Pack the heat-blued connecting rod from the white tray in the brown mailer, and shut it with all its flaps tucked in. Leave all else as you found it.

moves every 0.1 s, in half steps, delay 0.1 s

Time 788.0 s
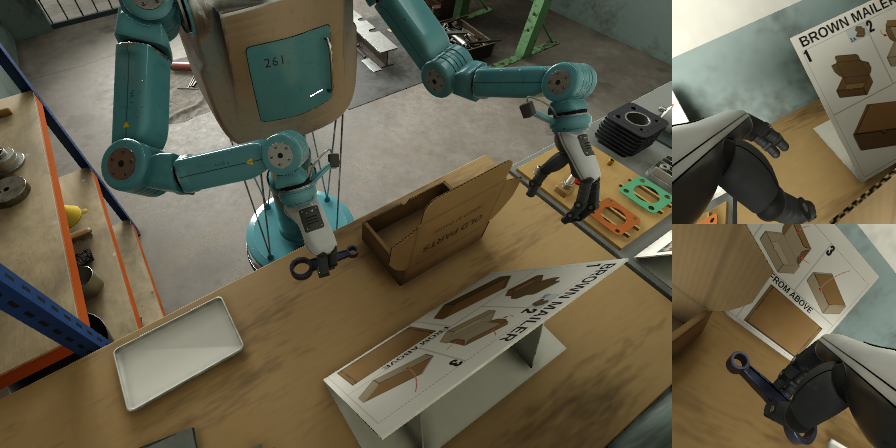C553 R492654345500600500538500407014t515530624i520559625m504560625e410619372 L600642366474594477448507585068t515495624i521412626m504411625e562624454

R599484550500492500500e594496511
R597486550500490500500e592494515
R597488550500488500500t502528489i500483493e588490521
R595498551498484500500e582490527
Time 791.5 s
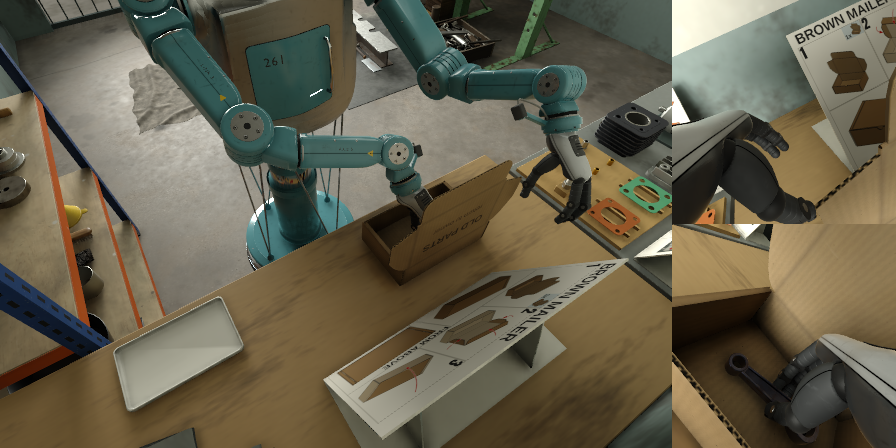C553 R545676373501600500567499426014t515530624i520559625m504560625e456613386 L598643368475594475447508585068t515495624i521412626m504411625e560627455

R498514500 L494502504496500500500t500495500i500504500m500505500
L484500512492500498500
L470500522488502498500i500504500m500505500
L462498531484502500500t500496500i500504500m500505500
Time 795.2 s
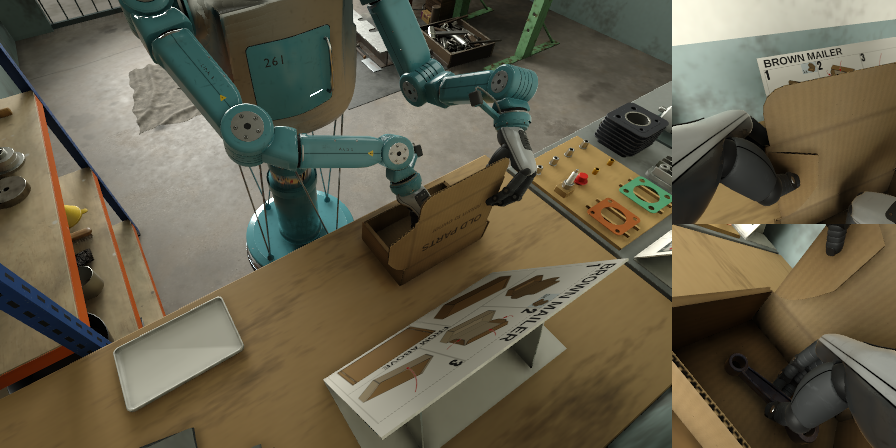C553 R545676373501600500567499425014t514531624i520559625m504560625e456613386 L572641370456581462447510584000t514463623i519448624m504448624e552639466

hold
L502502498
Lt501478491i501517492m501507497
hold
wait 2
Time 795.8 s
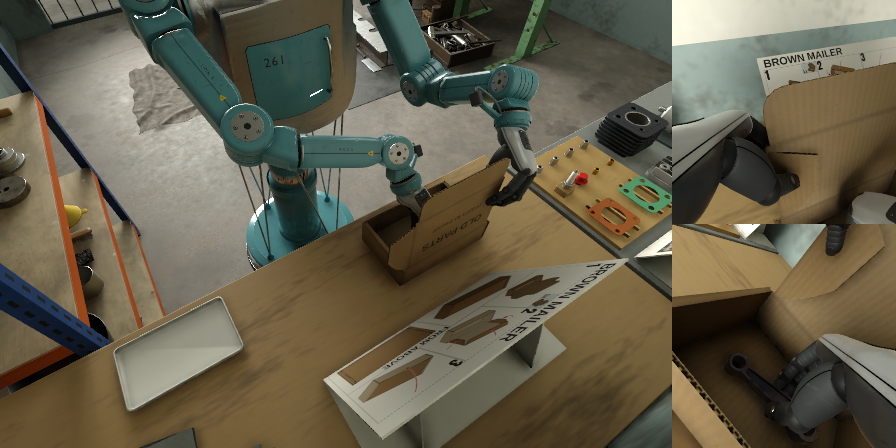C553 R545676373501600500567500425014t514531624i520559625m504560625e456613386 L572641370456581463447510584000t514463623i523448624m505448624e552639466

Lt499477491i497515493
Rt502520494i500488496m500492497 Lt499484494i498511495m500505498
R498512500t501506499i500497499m500498499 L498504498t500495499i499503499m500501500
R498510500t500499500i500501500m500501500 L498506500t500501500i499499500m500499500
R498508500t500499500m500501500 L498506500498502498500t500501500i500499500m500499500
R498502500t500498500i500501500m500501500 L498506502t500502499i500498499m500498499
R496488500t500497500i500502500m500502500 L502504506500502500500t500502500i500498500m500498500
R492468498t500494500i500507500m500507500 L508502512t500506500i500492500m500491500
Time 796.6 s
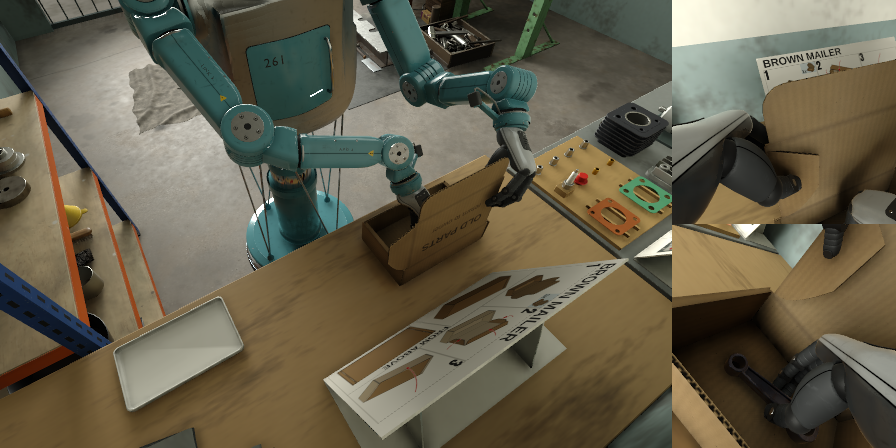C553 R545676373500600500567500425018t514529624i521561625m504562626e456613386 L572642370456581462448511585006t514466623i522446625m505446625e552639467

R480440490t500489500i500513500m500513499 L516500518t500512500i501484500m500483500
R462424483t501486500i500516500m500515500 L524500524t501519500i500478499m500479500
R442426475502500500500t501484500i500517500m500516500e439472443 L533504533t501517500i498486500m499487500
R424438469502502498500t501487500i500514500m500514500e423476441 L531508548502500498500t501506501i498495501m499496501
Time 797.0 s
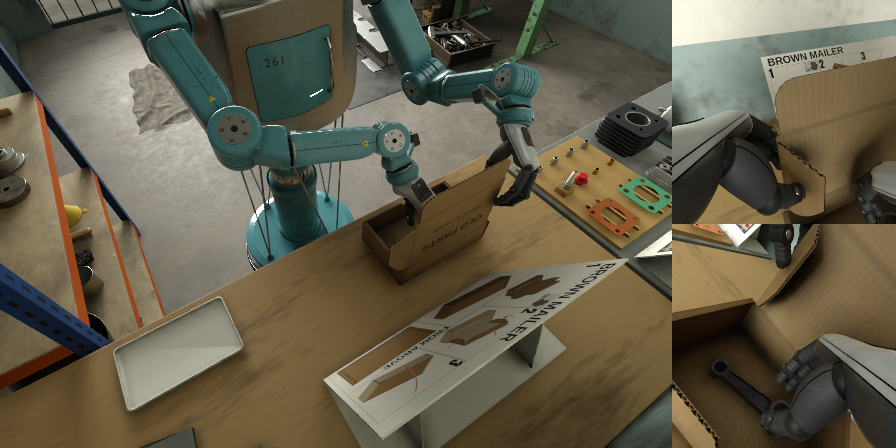C553 R541665371501600499567499425041t515518624i521574625m504575625e451610379 L575642374455581463448511585035t514479624i523429625m505429625e554639469

R409456463504504494500t500492500i500509500e403486448 L509514572504500496500t500497501i499501501
R399468462504504492500e389494456 L481520586506498492500m500501500
R393474460504504490500e383494464 L447522577512496488500
R397478458504504492500 L421524557518496482500
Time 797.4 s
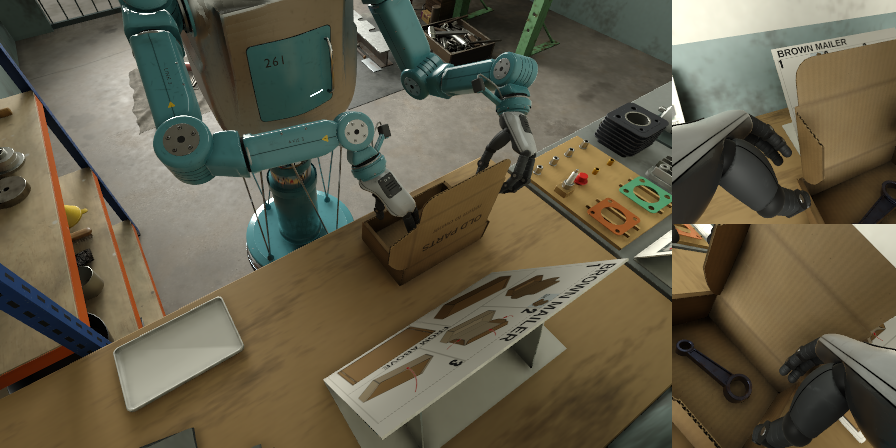C553 R523655364505600501565497424067t515506624i521588625m504588625e432607368 L577645388458584464448511585044t515483625i521424625m504425626e554642481

R413478447506504492500 L401524538524496478500
R435478433504504492500 L396524522526494476500
R467476415502504494500 L412524487526492476500
R496478400502504494500 L431524451526494476500
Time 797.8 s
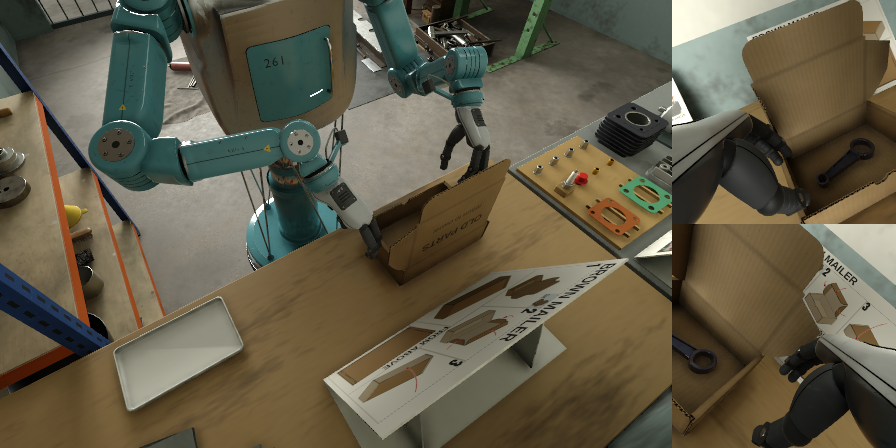C553 R506650353512599503563495422068t515505624i521588625m504588625e411605364 L559650397474593476446506584043t515482625i521424625m504425625e546647488

R520480400504504490500e516478492 L451526417526494476500e494482400
R539482411506506486500 L460528401524494476500e518464394
R563482429506510480500 L470538404520496478500e531454408
R579486449506512474500 L479554424514496484500e531456432
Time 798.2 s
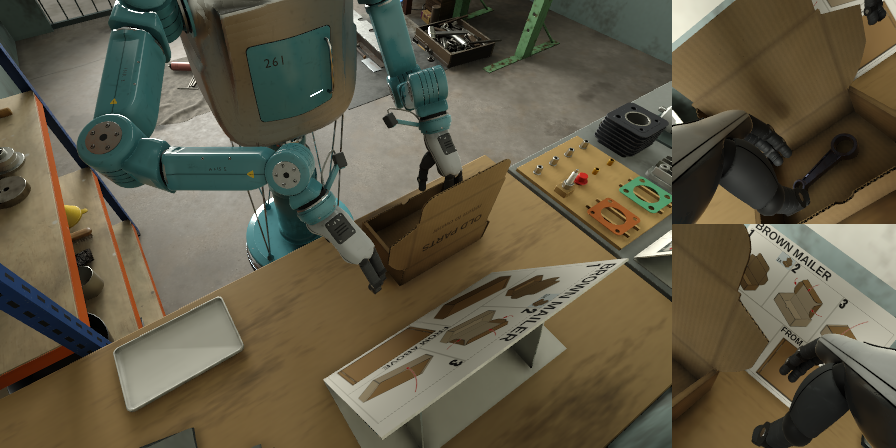C553 R509645333519598506560493420068t515505624i521588625m504588625e412600363 L547656383492599493442501582042t515482625i521424625m504425625e544644470

R573492465506510476500 L489576456508498492500e520476472
R552496477504508484500 L498588484e504500504
R528498490 L500576498500500500500
R510498498500502496500 L500556500
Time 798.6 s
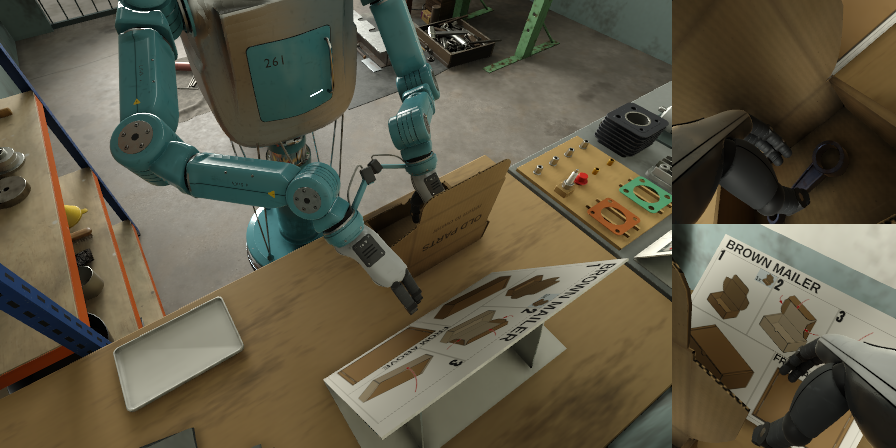C553 R523643325534594508553489416068t515505624i521588625m504588625e424601364 L545670373500600501441500581042t515482625i521424625m504425625e548639462

L498534500
L500520500
L500520502t501499500
hold
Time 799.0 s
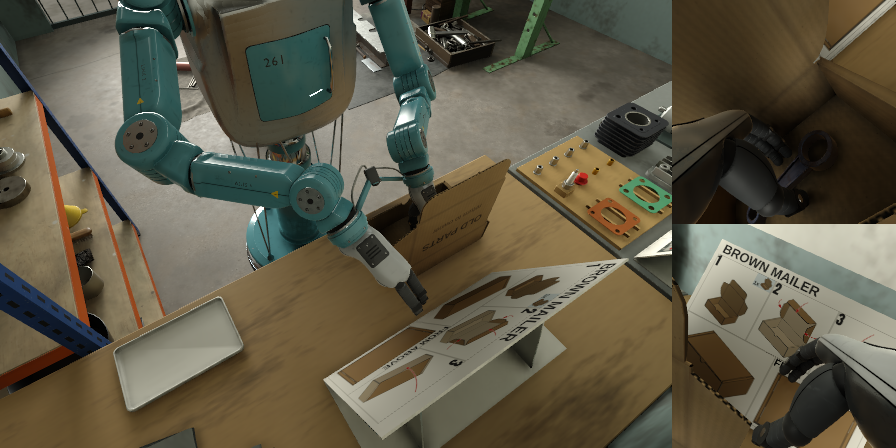C553 R524642325535593508552487415068t515505624i521588625m504588625e425602365 L545676372500600500441500581043t514483625i521425625m504425625e547640463

Lt502498500
hold
Lt502497500
hold
Lt503496500
R502502496
hold
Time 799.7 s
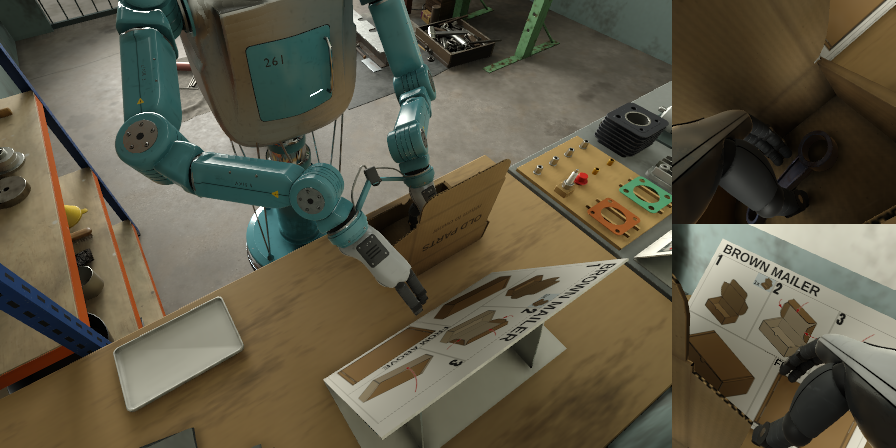C553 R524643325535593508552487415068t515505624i521588625m504588625e425602365 L545676372500600500441500581043t514483624i521425625m504425625e547640463

hold
R502502498t500502500m500499500 Lt504495500i500499500
R504502500t500506500i500495500m500495500 L500516504
R504504508502498500500t500506500 L500514504
R500504526500498496500t500505500i500495500m500495500 Lt504495500
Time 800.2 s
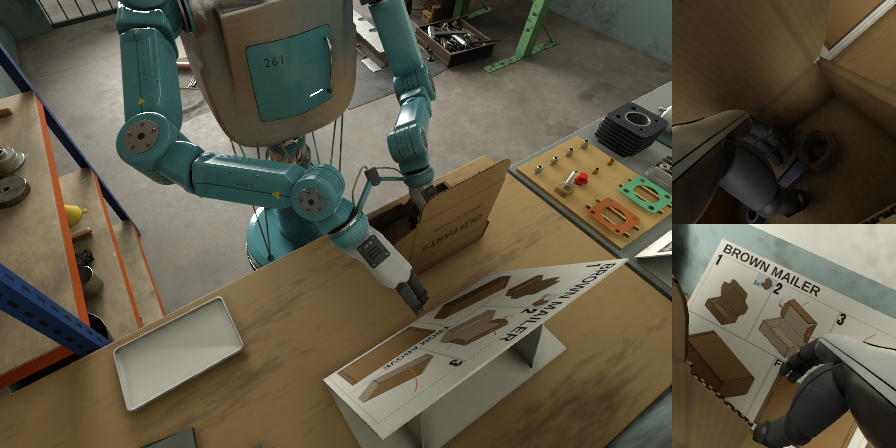C553 R524643325535593508552488415062t515509624i521585625m504586625e425602365 L545676373500600500441500581043t514483624i521424625m504425625e547640463

R493502542496498490500t500505500i500495500m500495500
R491500554498498482500t500504500i500495500m500495500 Lt504495500
R493500558504496480500t501504500i500495500m500495500 Li499500501
R503500562510496482500t502504500i500495500m500495500 Lt505495500
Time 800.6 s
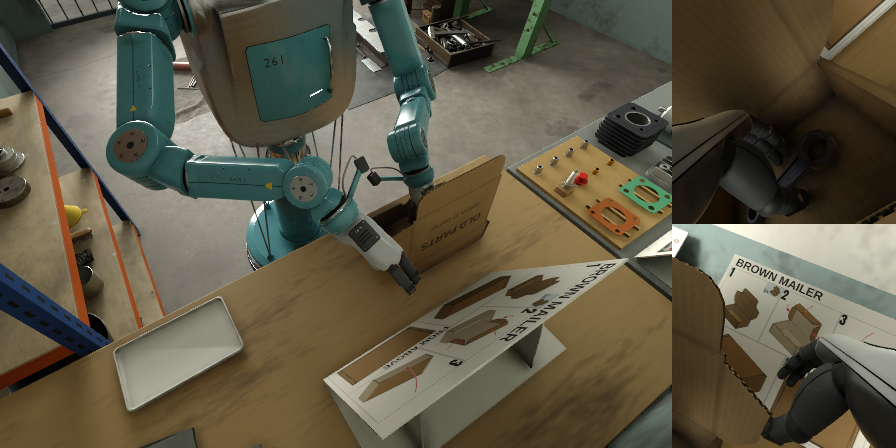C553 R523643334543590507552482416049t512515624i521579625m504580625e419606365 L545676373500600500441500581043t514482624i521424625m504425625e547640463

R513498560516496484500t503503500i500495500m500495500
R523494550518498488500t503503500i500495500m500495500
R529492536518498492500t503503501i500495500m500495500
R534494523516498496500t503503501i500495500m500495500e526494500 Lt502498499
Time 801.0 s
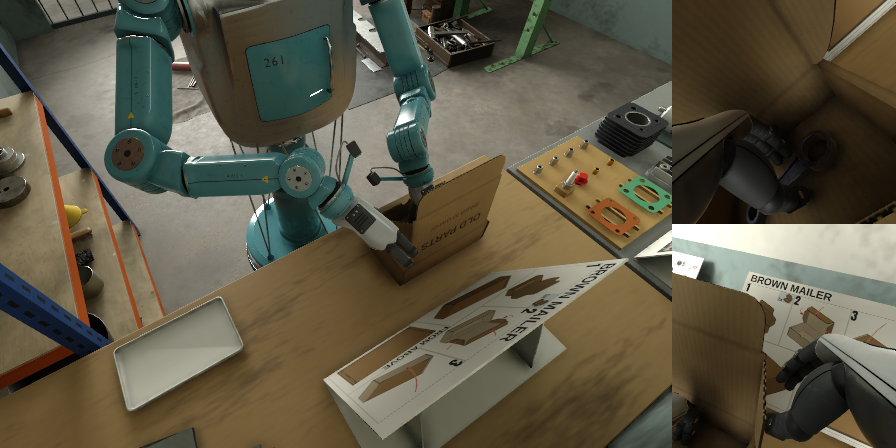C553 R526642345552584517552485416038t511520624i521573625m504573625e415611367 L545676372500600499441501581040t517480625i521425626m504425625e547640463

R536494513512498498500t504503501i500495500m500495500 Li501499500
R532496507t504505500i500495500m500495500
R522500506t503505500i500495500m500495500 Lt499500500
R516502504t503506500i500494500m500495500 Lt499501501
